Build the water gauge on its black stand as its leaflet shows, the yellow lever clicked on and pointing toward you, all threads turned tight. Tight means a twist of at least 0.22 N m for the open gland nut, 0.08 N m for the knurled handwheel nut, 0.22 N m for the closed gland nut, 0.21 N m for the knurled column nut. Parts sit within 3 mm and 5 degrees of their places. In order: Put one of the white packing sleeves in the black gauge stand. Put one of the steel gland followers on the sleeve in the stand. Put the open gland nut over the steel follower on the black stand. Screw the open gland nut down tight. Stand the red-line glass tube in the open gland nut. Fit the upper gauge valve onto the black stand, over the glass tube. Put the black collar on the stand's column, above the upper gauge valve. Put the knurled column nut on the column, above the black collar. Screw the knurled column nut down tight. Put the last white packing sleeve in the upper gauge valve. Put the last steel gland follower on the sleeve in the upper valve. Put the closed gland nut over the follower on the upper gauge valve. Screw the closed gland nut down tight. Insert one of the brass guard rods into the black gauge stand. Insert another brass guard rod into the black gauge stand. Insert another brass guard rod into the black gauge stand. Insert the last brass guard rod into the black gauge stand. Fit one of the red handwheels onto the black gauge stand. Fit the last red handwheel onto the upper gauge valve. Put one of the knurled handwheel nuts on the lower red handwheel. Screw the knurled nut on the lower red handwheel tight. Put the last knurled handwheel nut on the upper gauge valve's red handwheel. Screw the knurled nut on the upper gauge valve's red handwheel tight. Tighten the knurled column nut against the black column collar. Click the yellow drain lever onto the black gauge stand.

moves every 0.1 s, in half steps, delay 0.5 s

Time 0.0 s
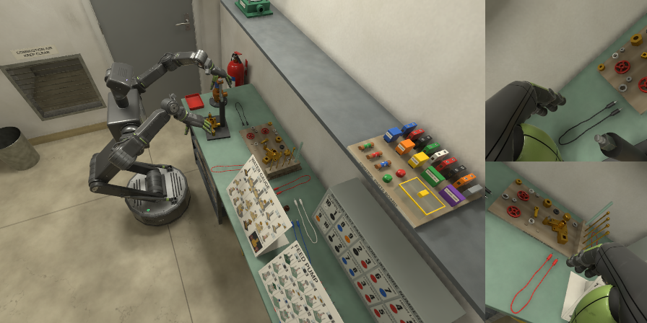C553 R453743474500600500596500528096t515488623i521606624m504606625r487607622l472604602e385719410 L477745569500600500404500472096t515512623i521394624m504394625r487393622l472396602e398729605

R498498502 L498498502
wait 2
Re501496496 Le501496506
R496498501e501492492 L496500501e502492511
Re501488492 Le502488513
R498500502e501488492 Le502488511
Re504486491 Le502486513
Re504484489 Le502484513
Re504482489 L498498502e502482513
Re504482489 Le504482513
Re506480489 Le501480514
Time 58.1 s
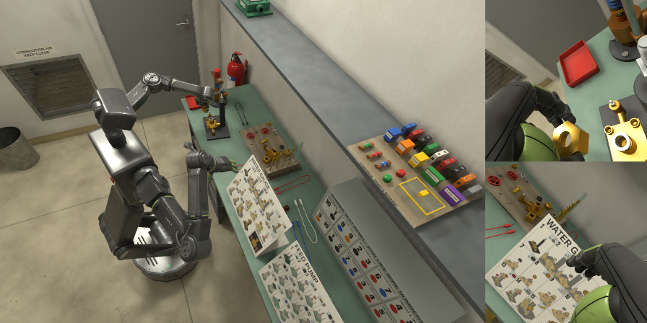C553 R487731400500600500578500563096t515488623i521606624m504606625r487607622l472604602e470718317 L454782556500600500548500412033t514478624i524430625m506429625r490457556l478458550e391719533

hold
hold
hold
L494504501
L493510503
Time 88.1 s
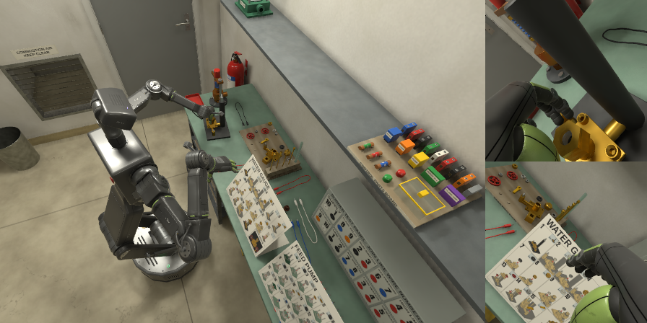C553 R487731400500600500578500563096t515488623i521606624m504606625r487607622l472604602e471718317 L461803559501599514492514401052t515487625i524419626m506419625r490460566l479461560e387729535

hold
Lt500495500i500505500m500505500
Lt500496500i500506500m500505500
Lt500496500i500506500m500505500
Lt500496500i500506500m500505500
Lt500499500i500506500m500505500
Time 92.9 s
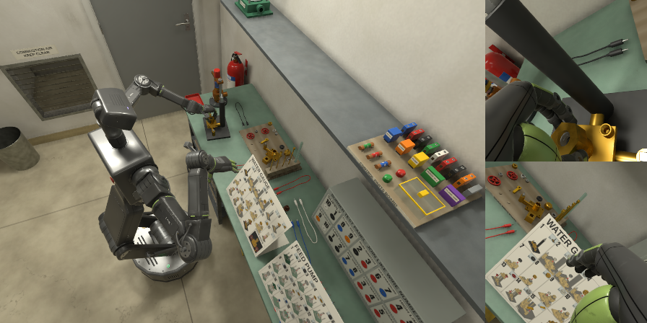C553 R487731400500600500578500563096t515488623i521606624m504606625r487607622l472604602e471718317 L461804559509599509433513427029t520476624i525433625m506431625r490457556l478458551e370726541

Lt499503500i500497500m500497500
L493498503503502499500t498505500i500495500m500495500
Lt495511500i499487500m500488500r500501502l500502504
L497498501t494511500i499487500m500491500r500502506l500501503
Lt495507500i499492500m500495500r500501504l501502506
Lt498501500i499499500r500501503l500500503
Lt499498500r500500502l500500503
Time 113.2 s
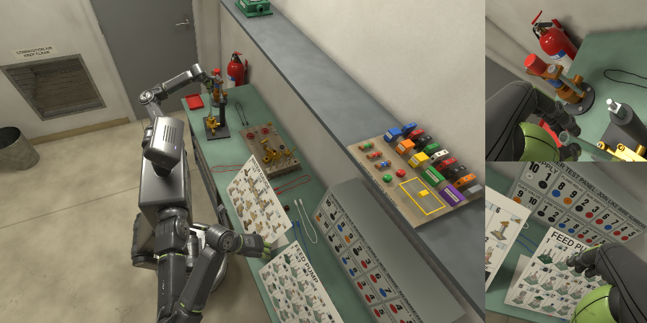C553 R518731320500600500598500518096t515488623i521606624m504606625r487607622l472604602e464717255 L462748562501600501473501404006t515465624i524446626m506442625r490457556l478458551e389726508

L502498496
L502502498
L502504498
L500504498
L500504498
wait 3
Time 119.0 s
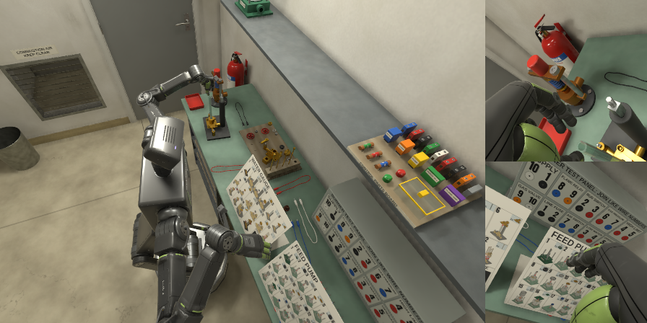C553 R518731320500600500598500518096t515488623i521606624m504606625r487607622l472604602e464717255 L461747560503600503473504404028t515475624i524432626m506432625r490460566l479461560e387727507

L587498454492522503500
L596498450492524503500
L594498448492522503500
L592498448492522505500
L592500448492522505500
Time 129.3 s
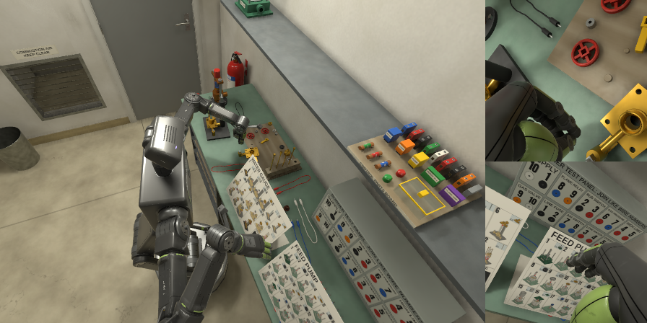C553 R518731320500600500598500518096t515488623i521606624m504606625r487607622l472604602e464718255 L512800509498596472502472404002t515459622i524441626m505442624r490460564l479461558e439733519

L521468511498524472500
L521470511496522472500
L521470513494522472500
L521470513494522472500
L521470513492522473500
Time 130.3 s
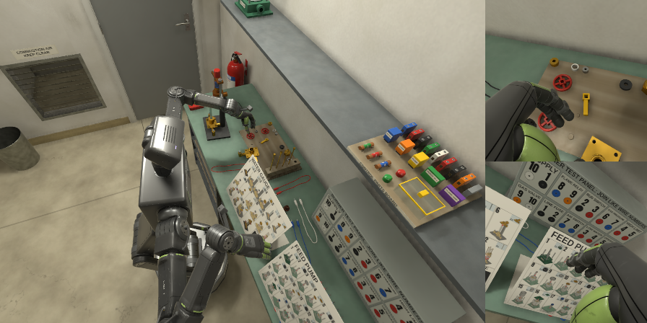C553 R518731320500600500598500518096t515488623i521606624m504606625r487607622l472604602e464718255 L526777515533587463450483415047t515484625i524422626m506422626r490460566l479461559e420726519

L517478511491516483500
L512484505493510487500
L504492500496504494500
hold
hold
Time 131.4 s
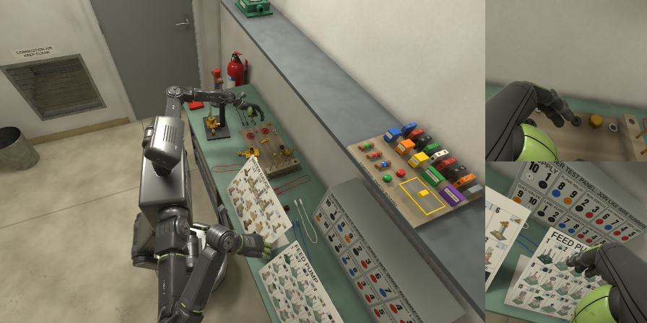C553 R518731320500600500598500518096t515488623i521606624m504606625r487607622l472604602e464718255 L535766520544568441425491434047t515484625i524422625m506422626r490460566l479461559e420726519

L500498498
L502496496498500498500
L507492490492498495500
L513486483484496495500
L520480475476494492500
L526474472471492488500
L530468466463490485500
L532462464457488485500
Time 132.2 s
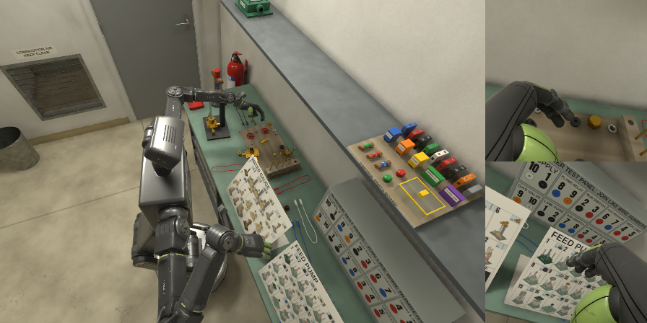C553 R518731320500600500598500518096t515488623i521606624m504606625r487607622l472604602e464718255 L536766519545566439425491434047t515484625i524422625m506422626r490460566l479461559e421726519

L534458466451486487500
L536454468443484486500
L538452472437480488500
L540452477431478489500
L539456485426476491500e524504502
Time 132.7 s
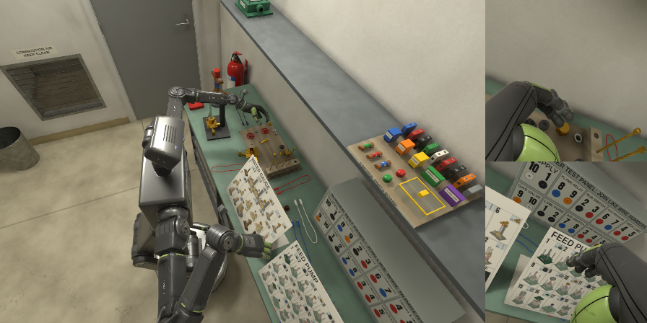C553 R518731320500600500598500518096t515488623i521606624m504606625r487607622l472604602e464718255 L544758511556539427429478433047t515484625i524422626m506422626r490460566l479461559e424727519

L539464493422474493500e528502502
L536472500418472496500
L534490506416472502500
L529504510413470506500
L527518510411470512500
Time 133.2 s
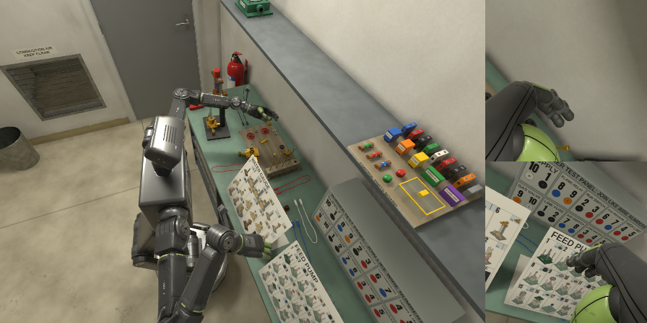C553 R518731320500600500598500518096t515488623i521606624m504606625r487607622l472604602e464718255 L555744504572487432437445445047t515484625i524422626m506422626r490460566l479461559e430729519

L521534509413468516500e530508496
L516552507412464520500
L506570506412462526500
L497574508414458530500
L486582505416456532500
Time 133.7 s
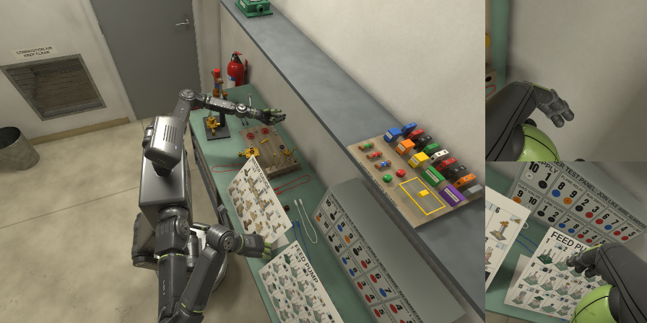C553 R518731320500600500598500518096t515488623i521606624m504606625r487607622l472604602e464718255 L566741508586453481451414489047t515484625i524422625m506422626r490460566l479461559e438730519

L474588498417452535500
L462588491423452539500
L453584479429452541500
L448576464435454542500
L445566454441458540500
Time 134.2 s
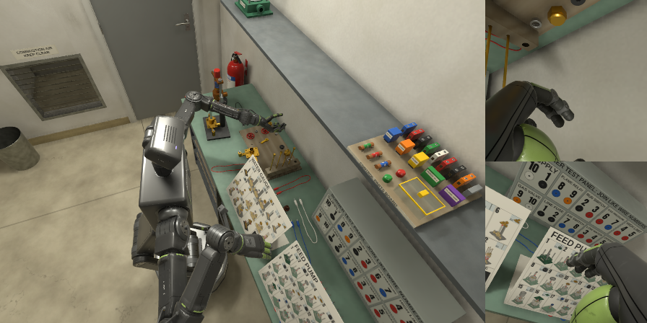C553 R518731320500600500598500518096t515488623i521606624m504606625r487607622l472604602e464718255 L567762513589488544466418546047t515484625i524422625m506422626r490460566l479461559e445733518

L443554450447464541500
L442544444451468539500
L446532444459470537500
L449522448466476536500
L455514453470480530500
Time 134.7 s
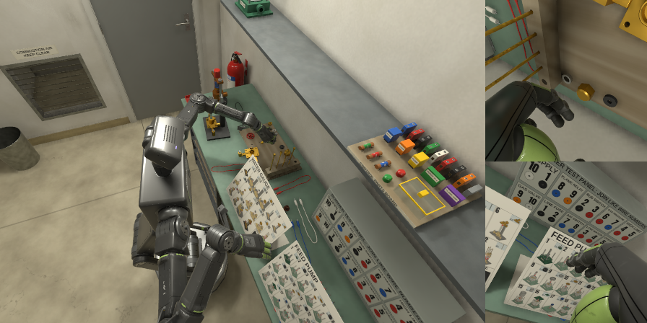C553 R518731320500600500598500518096t515488623i521606624m504606625r487607622l472604602e464718255 L554787507555555563465447577047t515484625i524422625m506422626r490460566l479461559e450734517

L461508459476484526500
L468504468483488521500
L478500476487490515500
L485498485491494511500
L492498493
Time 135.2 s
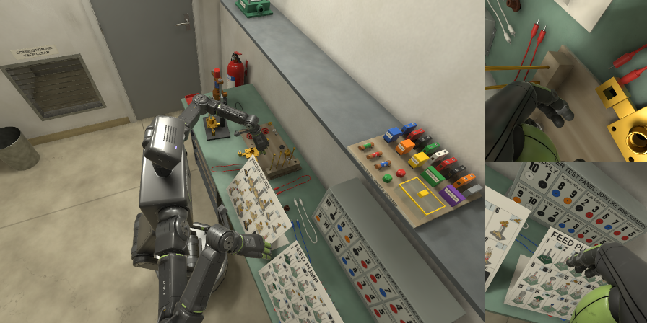C553 R518731320500600500598500518096t515488623i521606624m504606625r487607622l472604602e464718255 L538797492516588545459464584047t515484625i524422625m506422626r490460566l479461559e453736515

hold
hold
hold
hold
hold
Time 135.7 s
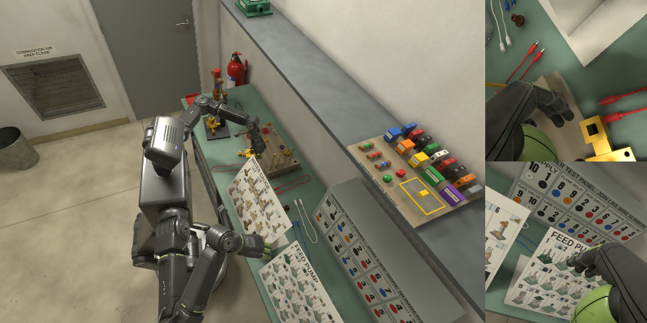C553 R518731320500600500598500518096t515488623i521606624m504606625r487607622l472604602e464718255 L532798486500593536458468585047t515484625i524422625m506422626r490460566l479461559e454736515

L498498502
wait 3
L498514498
L496530498
L496546496
L496556496
L498562498500500498500
L500560498
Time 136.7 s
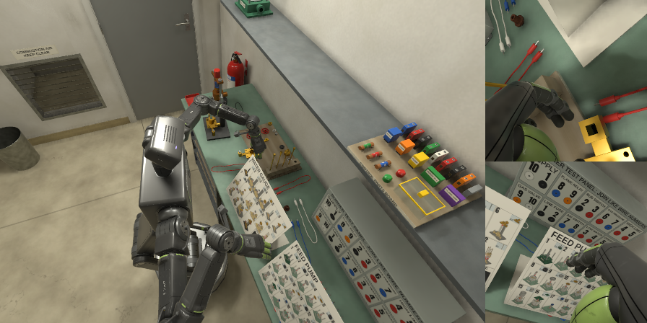C553 R518731320500600500598500518096t515488623i521606624m504606625r487607622l472604602e464718255 L532798486500593536458468585047t515484625i524422625m506422626r490460566l479461559e454737515

L500548498
L500530502
L500514500
hold
hold
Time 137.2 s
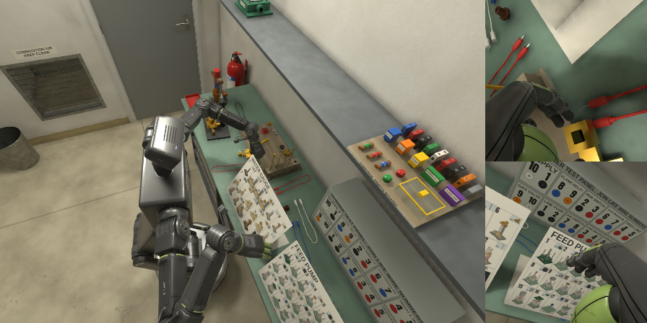C553 R518731320500600500598500518096t515488623i521606624m504606625r487607622l472604602e464718255 L532813485501593536457468585047t515484625i524422625m506422626r490460566l479461559e456742513

hold
Lt500493500i500505500m500505500
hold
Lt500493500i500505500m500505500
Lt500500499i500505500m500501500
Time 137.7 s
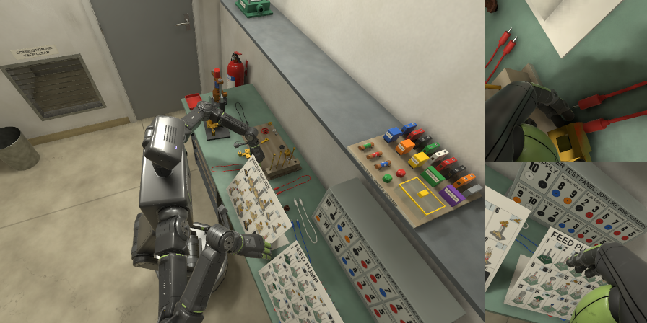C553 R518731320500600500598500518096t515488623i521606624m504606625r487607622l472604602e464718255 L533819485501593536457468585047t515484625i524422625m506422626r490460566l479461559e457744513

Li500505500
Li500505500
Lt500493499i500503499m500504498
L498498502t502476495i499510497m500512496r500500498l500500498
Lt504462487i498517494m499518493r500500497
Lt505459484i498520493m499520493l501500497
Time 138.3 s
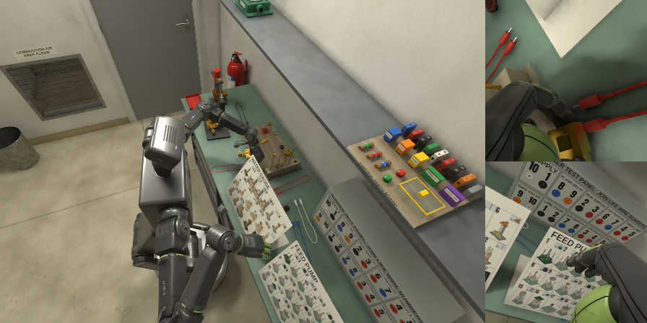C553 R518731320500600500598500518096t515488623i521606624m504606625r487607622l472604602e464718255 L533819485501593536457468585039t515482624i524430626m506425626r490460566l479461559e457744513

L498494500t505460484i497521493m499521492r500500497
L498488500r500500497l501499498
L500480500l500500498
L500468498r500500497l500500498
L500452498e502480504
L498438498m499518493r500499497l500499498e500472506
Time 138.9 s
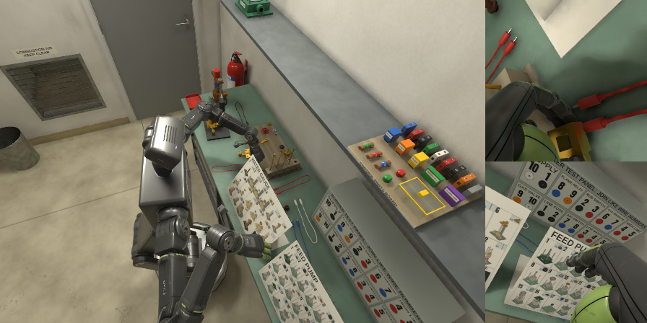C553 R518731320500600500598500518096t515488623i521606624m504606625r487607622l472604602e464718255 L533819485501594535457469585033t515478624i524431625m506427625r490460563l479460557e456744513

L498438496t498460484m499517494l500499498
hold
L500484496r499499498l500499498
hold
Lt498460484
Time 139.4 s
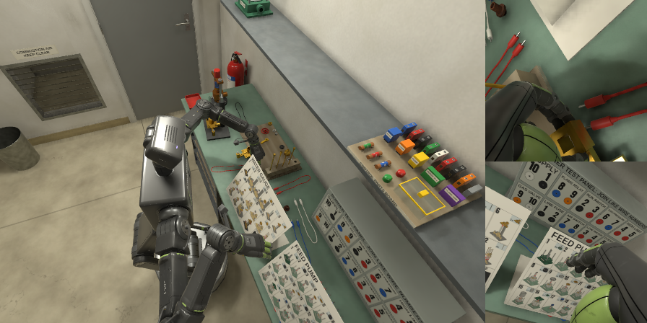C553 R518731320500600500598500518096t515488623i521606624m504606625r487607622l472604602e464718255 L533811485502594534457470585033t520478624i522430625m506430624r490460559l479460554e455740514

L492482505504498502500t497460484r500498499
L483466519504492502500
L473446536504482504500
L467432548502476504500
L460422555502474504500
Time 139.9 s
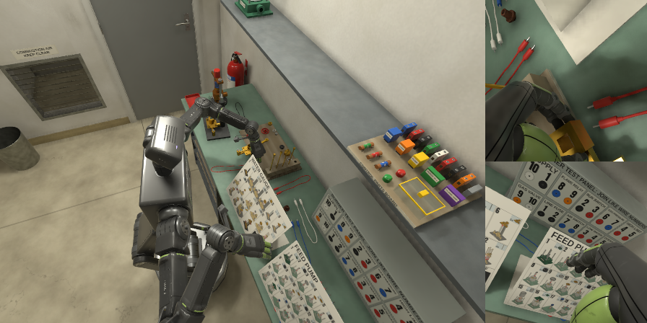C553 R519731320500600500598500518096t515488623i521606624m504606625r487607622l472604602e464718255 L533808485502594534457470585033t519478624i522430625m506429625r490459556l478458551e455739514

L458422557504474504500t498461483
L460420557504472504500
L462420556502474504500
L460420555502474506500
L460422555502472506500
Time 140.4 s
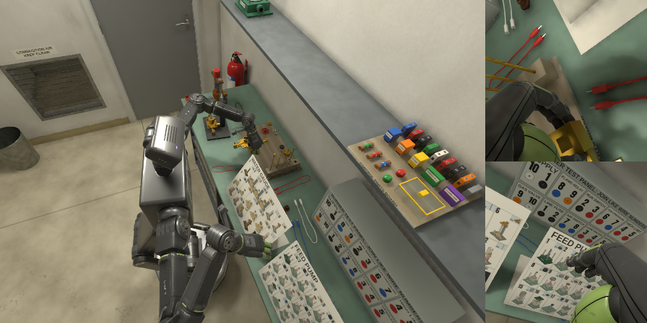C553 R518731320500600500598500518096t515488623i521606624m504606625r487607622l472604602e464718255 L525795496495594533444470577033t517478624i522430625m506429625r490457556l478458551e444733518

L460422557502472506500
L460420557502474506500
L460420557502474504500t498461484i499522493
L460422555502472504500
L458424559502472506500
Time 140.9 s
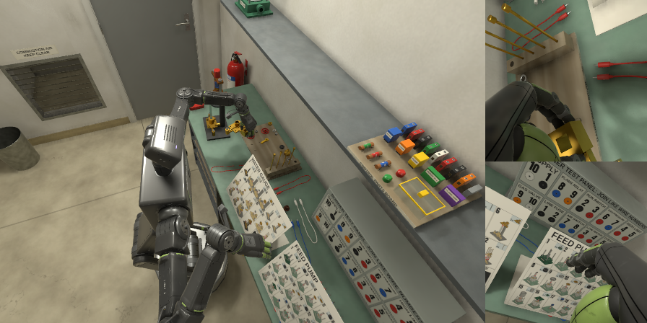C553 R518731321500600500598500518096t515488623i521606624m504606625r487607622l472604602e464718255 L514776513485594529427470561033t516477624i522430625m506428625r490457556l478458551e431727520

L458426559502472506500
L454434565502470506500
L451446569502468506500t502462484m499520492
L449458573500466506500
L447470577500464506500
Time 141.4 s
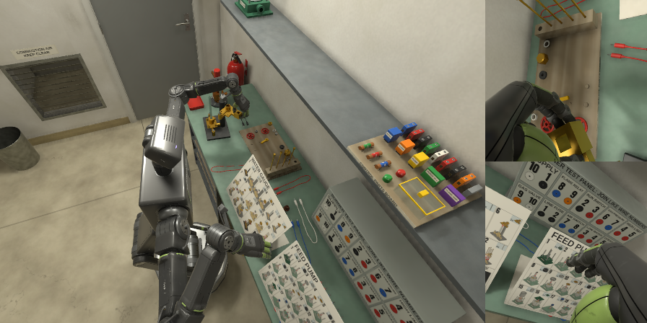C553 R518731321500600499598500518096t515488623i521606624m504606625r487607622l472604602e464718255 L503757530477595522414469540033t513477624i523430625m506428625r490457556l478458551e424724519

L445480578500464506500
L445488576500466506500t504462484
L445492576500466506500
L445492578500464506500
L453492567500470504500
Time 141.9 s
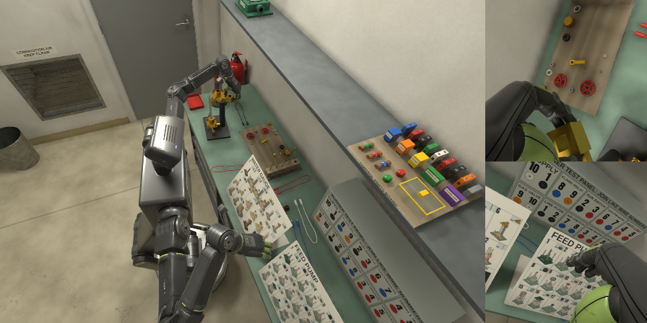C553 R518731321500600500598500518096t515488623i521606624m504606625r487607622l472604602e464718255 L489745550470595511406468512033t512477624i524431625m506427625r490457556l478458551e422723519

L467492548500478504500
L482492525502486506500
L494490506
L500490496502500504500
Lt505461484
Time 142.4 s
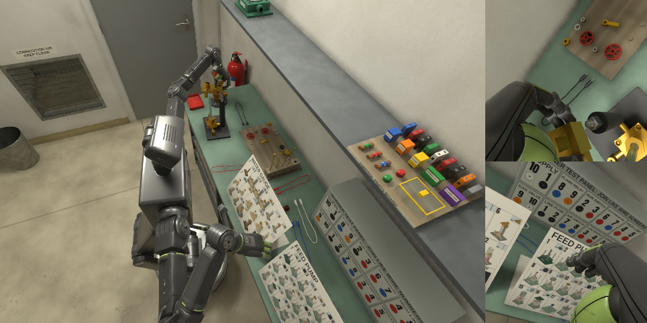C553 R518731321500600499598500518096t515488623i521606624m504606625r487607622l472604602e464718255 L475745572467595498407468482033t513477624i524431625m506427625r490457556l478458551e425723519

L500492494500500506500
hold
hold
L505492484500498506500
L512494473500496506500
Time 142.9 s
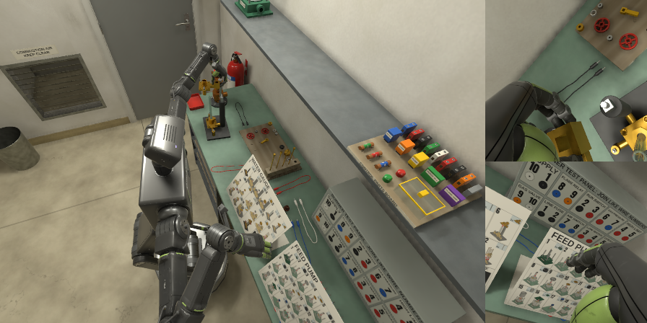C553 R518731321500600500598500518096t515488623i521606624m504606625r487607622l472604602e464719255 L472745576467594496409467476033t513477624i524431625m506427625r490457556l478458551e427722519

L519494463500494504500
L523496457500492504500
L525496456500492504500
L523498457500492504500
L516504469498494504500
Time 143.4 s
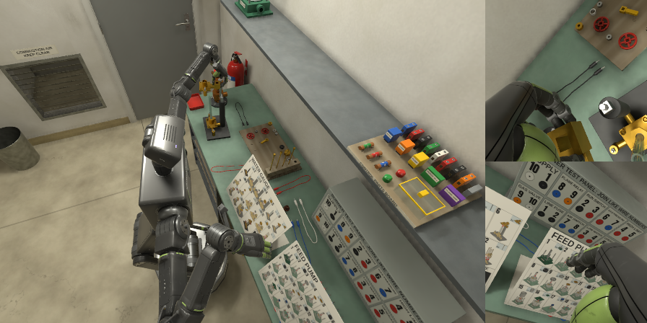C553 R518731321500600499598500518096t515488623i521606624m504606625r487607622l472604602e464718255 L474745574465594495410465475033t515477624i524431625m506428625r490457556l478458551e427722519

L507508484498496502500
L501502492
hold
hold
L498490496
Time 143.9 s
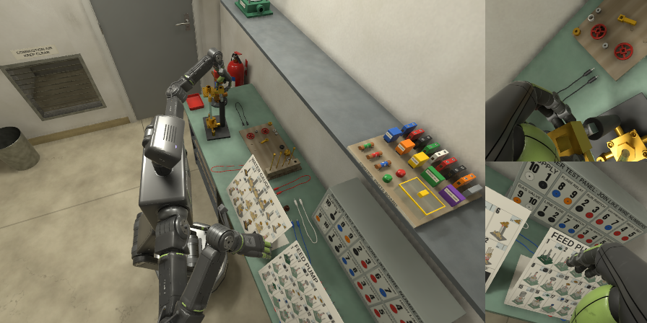C553 R518731321500600500598500518096t515488623i521606624m504606625r487607622l472604602e464718255 L480747564466594493412465469033t515477624i524430625m506428625r490457556l478458551e422723519

hold
L498494496500500502500
L498496498502500500500
L498498498m500519494
L498500498500498502500
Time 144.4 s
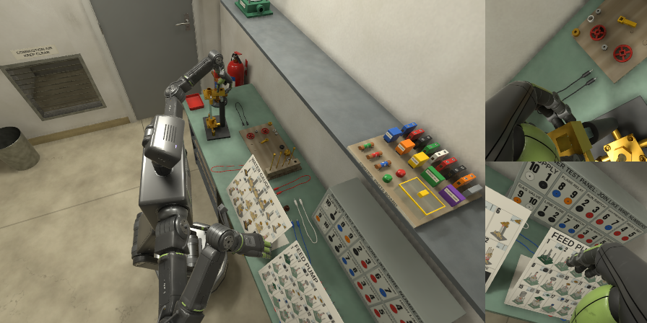C553 R518731321500600499598500518096t515488623i521606624m504606625r487607622l472604602e464718255 L480748564466594493412466468033t515477624i524430625m506428625r490457556l478458551e420723519

L498500496
L498496496
hold
hold
hold
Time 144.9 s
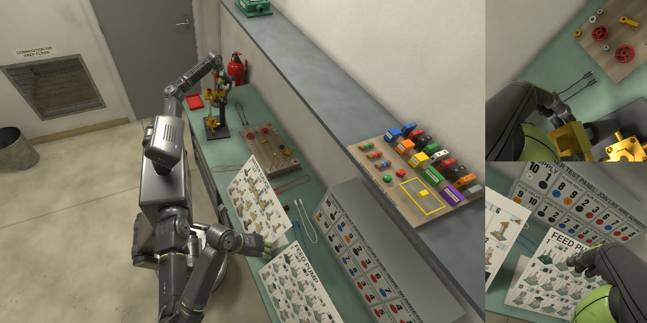C553 R518731321500600499598500518096t515488623i521606624m504606625r487607622l472604602e464718255 L480750564468595494411468467033t515477624i524431625m507428625r490457556l478458551e418723519

hold
L499490492
L499490490
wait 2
L498494498
L498498498500500502500
L498504498502498502500
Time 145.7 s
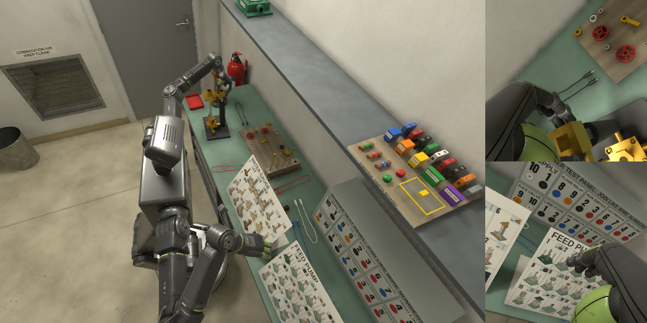C553 R518731321500600499598500518096t515488623i521606624m504606625r487607622l472604602e464718255 L480751564468595494411468467033t515477624i524431625m507428625r490457556l478458551e417723518

L498506498
L498506498502500504500
L500506498
L498502496
L498498496
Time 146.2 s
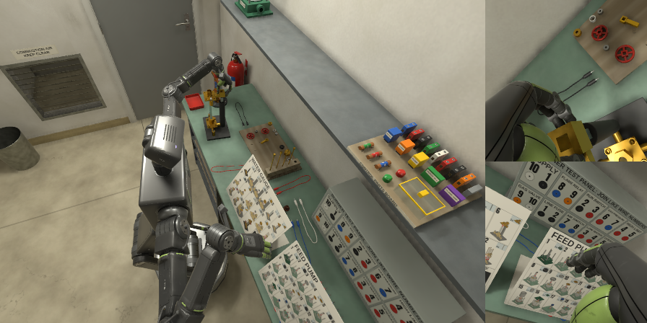C553 R518731321500600499598500518096t515488623i521606624m504606625r487607622l472604602e464718255 L480752564469595494411469467033t515477624i524431625m507428625r490457556l478458551e416723518

L498496498
hold
hold
L498498498500498504500
L498506498
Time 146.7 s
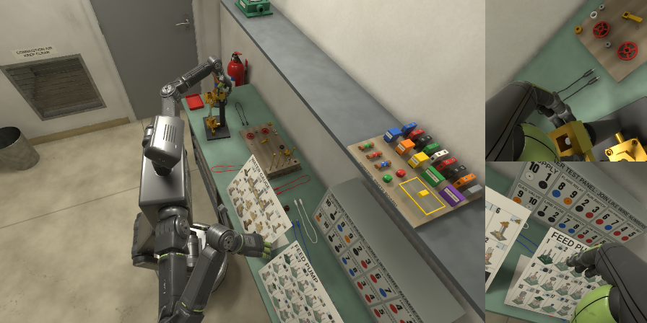C553 R518731321500600500598500518096t515488623i521606624m504606625r487607622l472604602e464718255 L480755564469595496411469466033t515477624i524431625m507428625r490457556l478458551e415723518

L498514498500496504500
L498520498502496504500
L500518498
L498510498500498504500
L498500498t504460483
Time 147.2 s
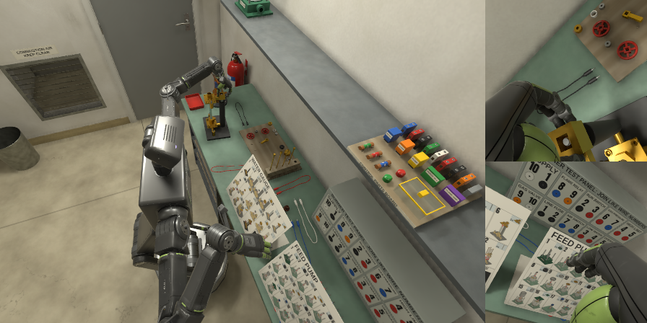C553 R518731320500600500598500518096t515488623i521606624m504606625r487607622l472604602e464718255 L480757564469595496412469465033t515477624i524431625m507428625r490457556l478458551e414723518

hold
hold
L498496498
L498498498
hold
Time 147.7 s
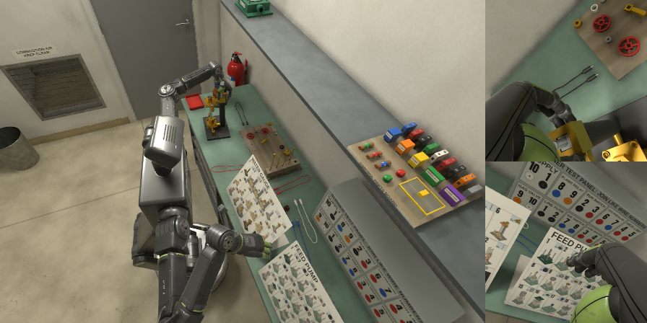C553 R518731320500600499598500518096t515488623i521606624m504606625r487607622l472604602e464718255 L480762564469595496412469463033t515477624i524431625m507428625r490457556l478458551e412723518

hold
L498500498
hold
L498500498
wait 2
L498506498500500500500t501479494i498511497m499509497
Lt501500500i500501500m500501500
Lt500502500i500498500m500497500
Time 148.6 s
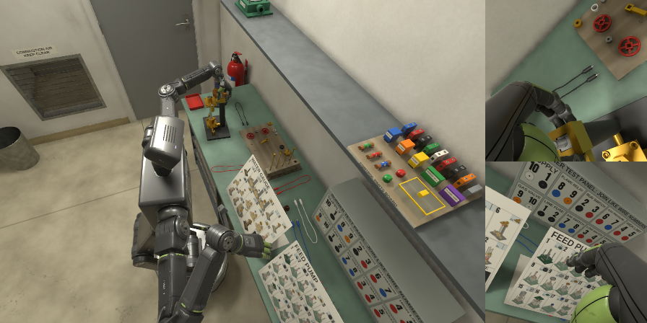C553 R518731320500600500598500518096t515488623i521606624m504606625r487607622l472604602e464718255 L480762564469595496412469463033t516477624i524431625m507428625r490457556l478458551e413723518

L498506500t500504500i500496500m500496500
Lt500509499i500491500m500491500r500501502l500501501
Lt500508500i500490500m500491500r500503503l501503503
Lt500504500i500495500m499495500r500501505l501502505
Lt500499500i499500500m499502500r500501503l500501503
L500490498t500497500i500502500r500499505l500500502
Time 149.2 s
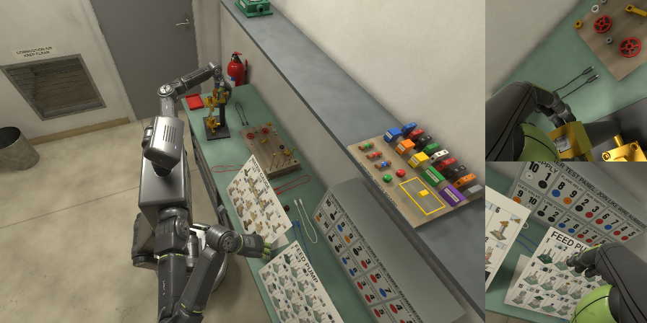C553 R518731320500600500598500518096t515488623i521606624m504606625r487607622l472604602e464718255 L480763564469595496412470463039t515481624i524428625m507426625r490457556l478458551e412723517

L500478498i500502500r500501505l500500502
L500464498r500501505
L500450498
L500450496l501500502
L500462496
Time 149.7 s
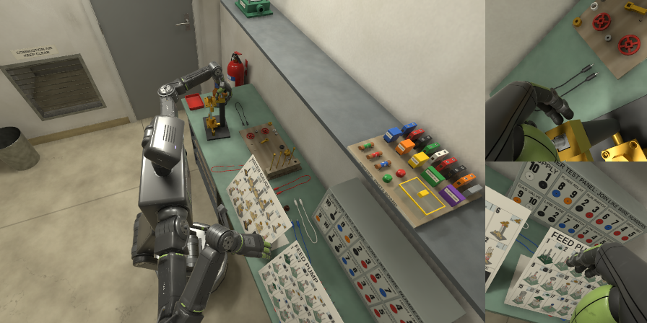C553 R518731320500600500598500518096t515488623i521606624m504606625r487607622l472604602e464718255 L480763564469595496412469463050t515486624i523421625m506421625r490459561l478461555e412723518

L500478498
Ll500500501
L500496498l500500501
hold
hold
